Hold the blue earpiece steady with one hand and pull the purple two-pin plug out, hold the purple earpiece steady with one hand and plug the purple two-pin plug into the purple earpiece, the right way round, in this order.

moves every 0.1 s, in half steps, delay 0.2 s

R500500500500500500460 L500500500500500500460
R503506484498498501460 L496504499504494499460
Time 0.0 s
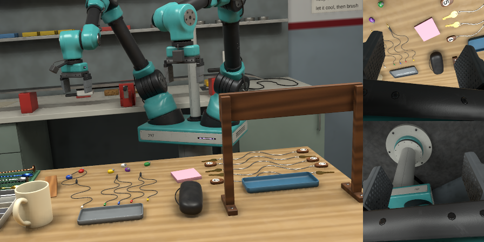C514 R391566659500600499409500540094 L499552581500600500592500460094

R506518457496498501460 L487512500508486497460
R508530429496496501460 L478520499511478496460
R512534409494494502467 L475522501515472495460
R515538399494494502500 L472526499518470496460
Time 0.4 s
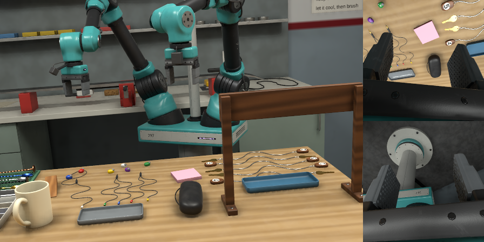C514 R392568652499600498408500539068 L497554581501600504594500466069

R516538396492494503500 L472524499518470498500
R515536395492494503500 L472524499518472498500
R515536393492494503500 L470524500518470498500
R515538395492494503500 L470526498517470500500
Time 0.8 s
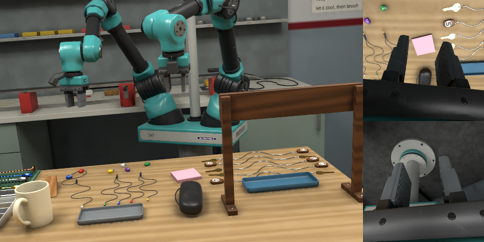C514 R396576631498600493406500535039 L491559581502598517599500488033

R515538395492494503500 L470526498517470500500
R516536396492494503500 L470524500518470502500
R515538393492494503500 L468524499518470504500
R515538395492494503500 L470522500517470505500
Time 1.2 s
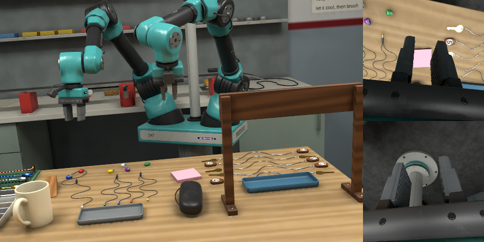C514 R399584607497599489405500531039 L484564581497595530599500511024

R513540393492492503500 L470524498517470505500
R512540398491492503500 L470522498517470507500
R511546396490492502500 L467524497517470507500
R512548402490492502500 L468524499515470507500
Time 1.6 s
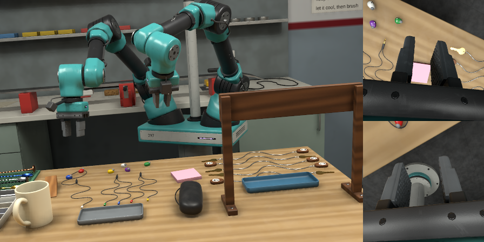C514 R402593584496599484403500526039 L477570581486590540594500534024

R508550410490492502500 L467524497516470509500
R505544432491494503500 L471520498514472510500
R502540453492496503500 L475518496512476509500
R499522475 L483510500506484506500
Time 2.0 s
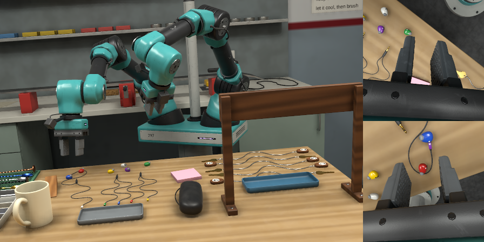C514 R405603564496597477402500520039 L470575580471584546584500554024

R498512488498498501500
hold
hold
R498502501500500500490
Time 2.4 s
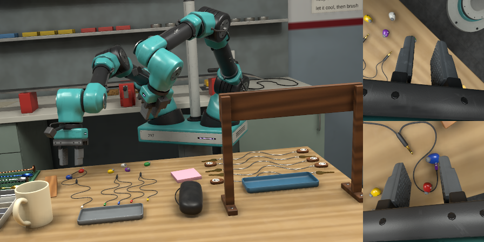C514 R405607559495597475402500518039 L467577580463581546578500562024

R491512499500502500500
R486526497
R483532495500502500500
R485530495500502500500
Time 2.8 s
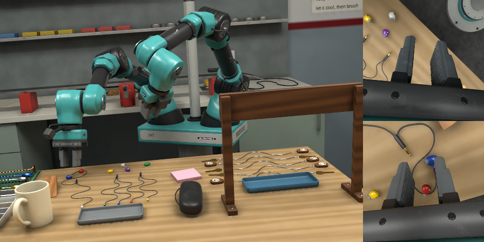C514 R404609559495597475402500519029 L467577580463581546578500562024

R490524491
R496522489
R497516491
R498512494
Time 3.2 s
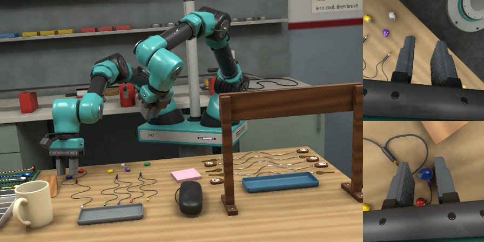C514 R401616557495597475402500520029 L467577580463581546579500562024

hold
R500502500
R500502500500502500470
hold
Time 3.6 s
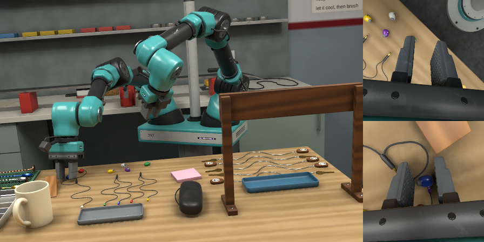C514 R401617556495597475402500520029 L467577580463581546579500562024

hold
hold
hold
hold
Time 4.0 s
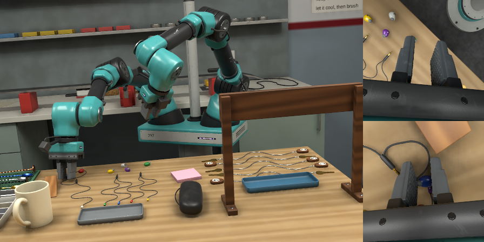C514 R401617556495597475402500521021 L467577580463581546579500562024

R503488509
R506474517
R509466520502504499500 L500500500
R510472522508510497500
R511474524513520495500
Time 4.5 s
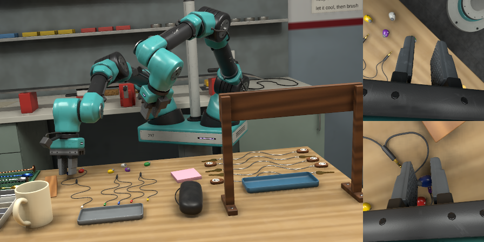C514 R401614559495597475402500521020 L467577580463581546579500562024

R511478524517526494500
R514480522519530493500
R514482522519532493500
R516484522518532491500
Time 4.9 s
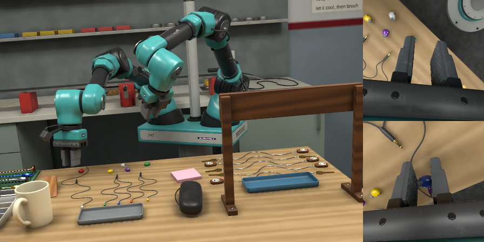C514 R404609564495599485407501536020 L467577580463581546579500562024

R516484522517530489500 L497500499502498499500
R519486519517530488500 L491504499505490502500
R519488519517530488500 L482510498509482507500
R521490518517530488500 L477514495510476511500
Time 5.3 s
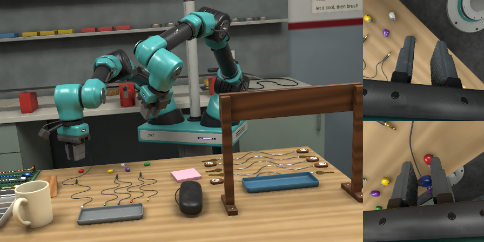C514 R407605569500600499418501557020 L467577580463580546578500563024

R521490518516532486500 L473514495511470513500
R523492515514532484500 L473514495511468513500
R522492513512530485500 L472512493511470513500
R524494513511530483500 L471512491510470516500
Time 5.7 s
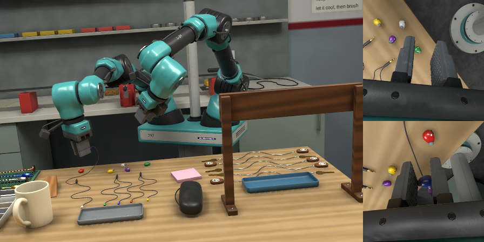C514 R412603572512599510434500575020 L461580579447573543564500577024

R526496512510532481500 L472514493508470516500
R524496508510532481500 L474514492508470516500
R525496506508530482500 L474514492508470516500
R525498506508530480500 L472514493506468517500
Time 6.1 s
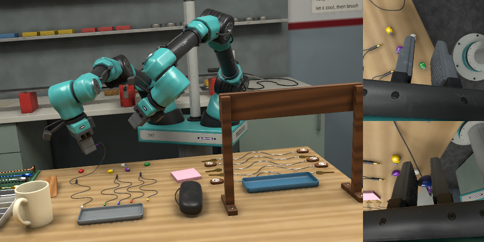C514 R417601575527595513454501589020 L455583577431563535545500589024

R525496504506532481500 L472514493504468518500
R526498501504532482500 L473516491504470518500
R527498499503530480500 L474518492504472518500
R526500495503530480500 L477520495503476514500
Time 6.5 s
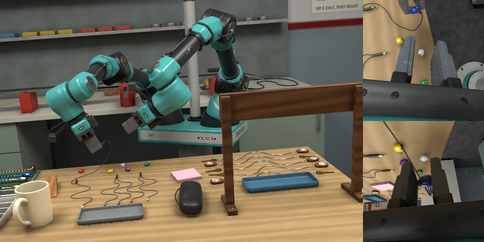C514 R423601576543590510476501597020 L449586576417552519523500597024

R525500493501530480500 L478520497502482510500
R523498494500528481500 L478522497499490504500
R519500493499524485500 L478524499
R511500496499514492500 L487514500
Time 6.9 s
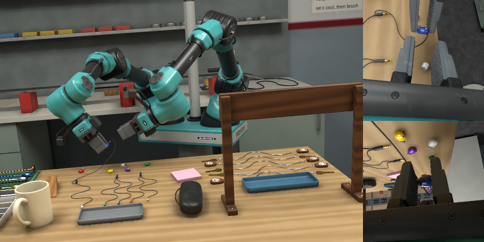C514 R429601575557582500499501600020 L444590575410544506507500600024

L496506501
L500500500
hold
hold
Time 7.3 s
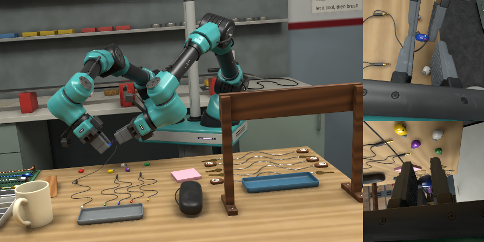C514 R431601574561579495507501600020 L441593575410544506506500600024

L492512503501500502492
L485524505
L484526504501500502500
L486522503
L488518502
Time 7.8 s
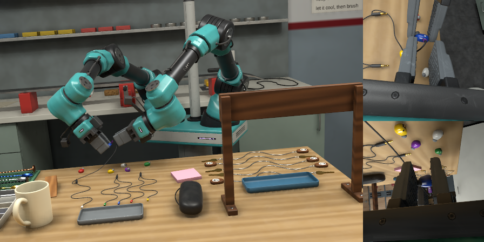C514 R431601574561579495507501600020 L440596575410543506506500600016

L490510502
hold
hold
L501502502500500500484
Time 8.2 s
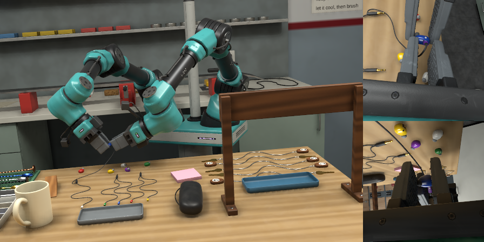C514 R431601574561579495507501600020 L437599576410543506506500600016

hold
L500500500
hold
hold
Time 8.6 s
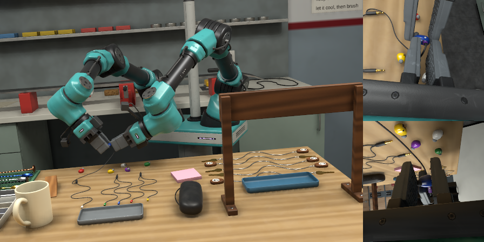C514 R431601574561579495507501600020 L437600576410543506506500600007

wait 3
L504496499
L506492500
L513484500
L515484499
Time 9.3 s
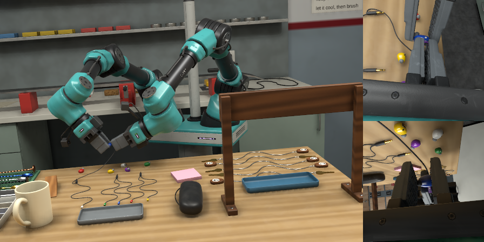C514 R431601574561579495507501600020 L437600576410543506506500600004

L510488498
hold
hold
hold
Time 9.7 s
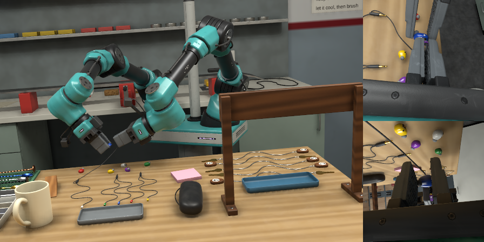C514 R431601574561579495507501600020 L440596576410543506506500600004

R493504498500490506500 L516494490
R485508495500480513500 L529486475
R482510492500472517500 L532484448
R478510493499470520500 L527486427
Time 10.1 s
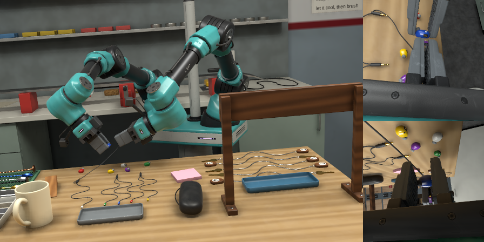C514 R430601574559581498502501600020 L442596574410543506506500600004

R477512495499468520500 L521490412
R477510500497468520500 L513492406
R478510504495468521500 L510496409
R479506506495468521500 L509494420
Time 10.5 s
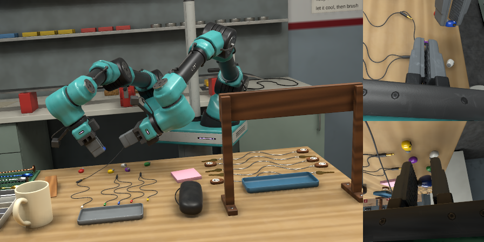C514 R425604573546589509479501598020 L447593557410543506507499600004

R478508504494468519500 L508496440
R475508501492468518500 L508496459
R475508496490468519500 L505498477
R476508492490468519500
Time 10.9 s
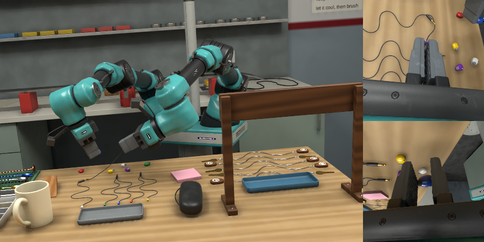C514 R420605574529595513456501590020 L449592542410543506507499600004

R474508488489468517500
R473506484486468516500
R472506480485468516500 L500498500499500498500
R473508478485470516500
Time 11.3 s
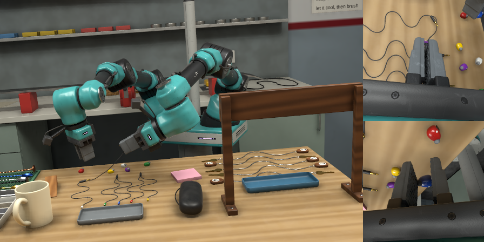C514 R414607572513599510435501576020 L450592540410543506506500600004

R473510473484468514500
R475510473483468512500
R475510471483468511500
R477508470483470511500
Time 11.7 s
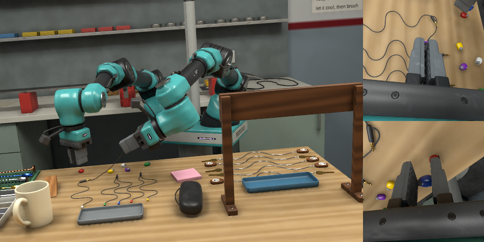C514 R408609566501600500418501558020 L450591540410544506506500600004

R478512470482470509500
R481514471480468509500
R486514479481470507500
R491512486482474504500
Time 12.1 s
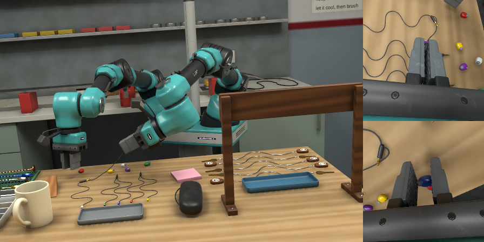C514 R403611560495599486407500537020 L450591540410544506506500600004

R491518493488482502500
R493520492
R495520493498498501500
R499516496
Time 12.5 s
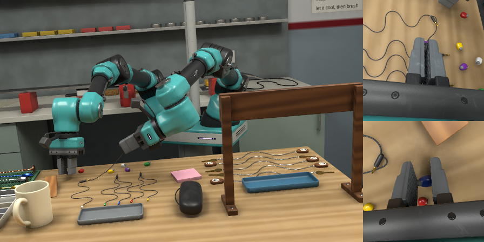C514 R401615557495597475402500521020 L450591540410544506506500600004

R498508501
R500504500500500500510
hold
hold
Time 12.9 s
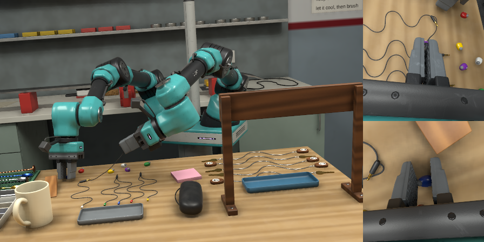C514 R401617556495597475402500520022 L450591540410544506506500600004

hold
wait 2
R501484502
R504468505500502500505
R516456509500508500500
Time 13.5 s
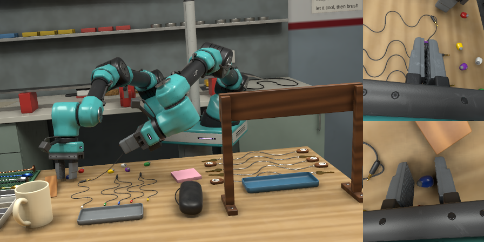C514 R401617556495597475402500520030 L450591540410544506506500600004

R535454515502516499500
R561460521504522499500
R583470525504524499500
R597480527502522499500
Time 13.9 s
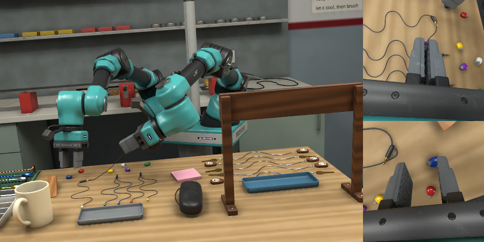C514 R406608559493597476404500529035 L450591540410544506506500600004

R599488526502522499500
R601500525502522499500
R599508522504522499500
R589514517504524499500
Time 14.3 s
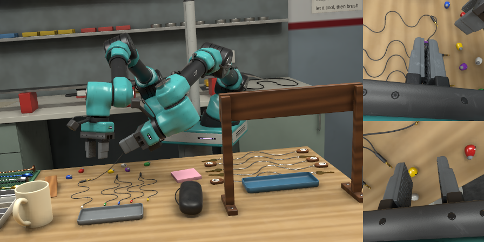C514 R427604565490597479411500545035 L450591540410544506506500600004

R572522512502522499500
R544528505501518497500
R523526498501514497500
R508516497
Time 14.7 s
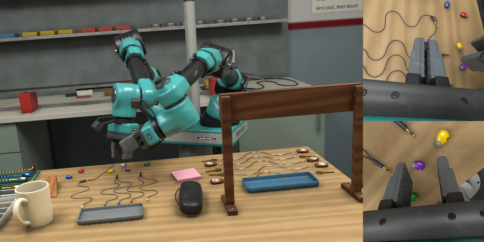C514 R445608568487598483420500559035 L450591540410544506506500600004

hold
hold
hold
R493514492500502500494
R488526485501504502500
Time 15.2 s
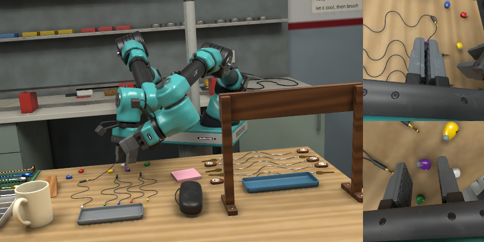C514 R447611568487598484422500563035 L450591540410544506506500600004

R489530487
R493522492
R494516494
R496512495
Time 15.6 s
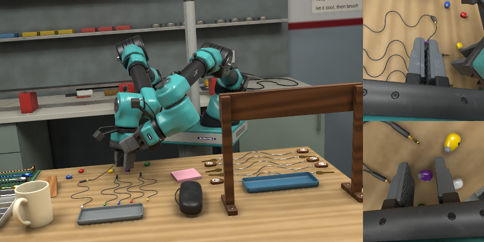C514 R445615566486598484423500564029 L450591540410544506506500600004

hold
R499502498
R499502498500500500470
hold
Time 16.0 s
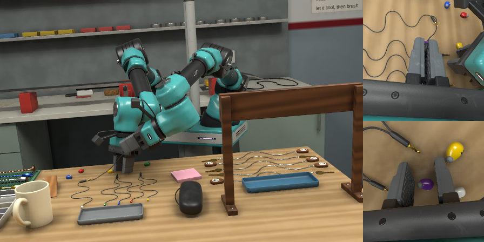C514 R444618565486598484423500564029 L450591540410544506506500600004

hold
hold
hold
hold
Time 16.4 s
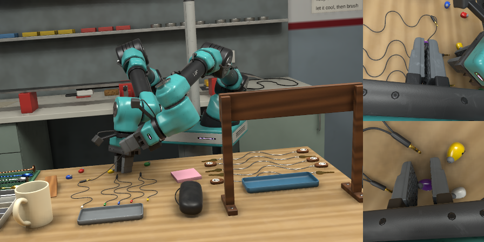C514 R444618564486598484423500564020 L450591540410544506506500600004

R499486503
R499472504501502497500
R501470504507508491500
R504478505513514483500
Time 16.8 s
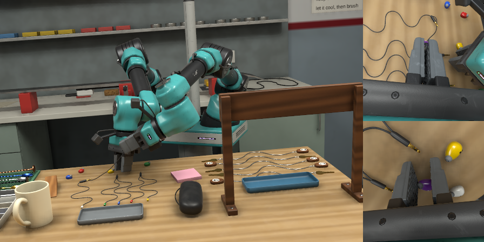C514 R444616565486598484424500565020 L450591540410544506506500600004

R504480505515518477500
R502482506516522475500
R500484506515522471500
R498486507513522472500 L499502504
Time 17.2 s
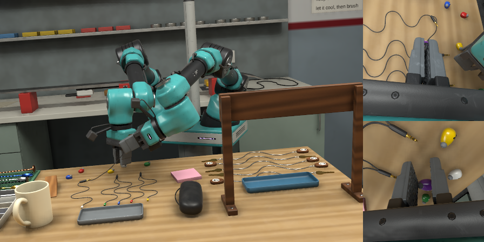C514 R445611566499600494432503573020 L450591540410544506506500600004

R499488504511522473500 L501502521
R499488503511522471500 L506502540
R497490503510522469500 L514502563
R498490505508522469500 L521500582
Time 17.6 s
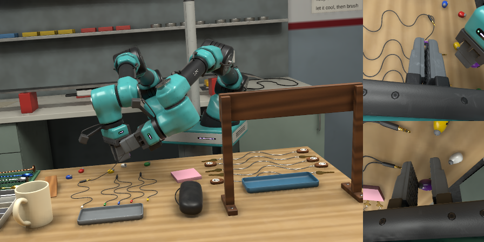C514 R444608567520598502446509584020 L450592543410544505506500600004

R497488503506522468500 L522500590
R499488503506522468500 L517504588
R498488501504522469500 L508512569
R498486501502522470500 L499518549
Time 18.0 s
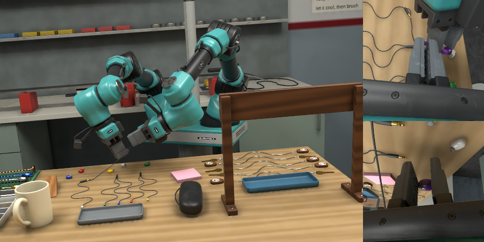C514 R444605568543590503464514592020 L454592561410543505506500600004

R496488501501520472500 L489522529
R498488501500516477500 L488518515
R500492500500508487500 L489516506
L492512503
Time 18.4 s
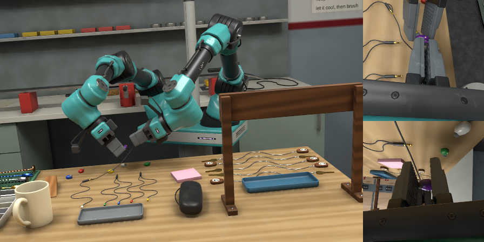C514 R443603568561579496482519597020 L453596570410544506506500600004

L496506499
hold
hold
hold
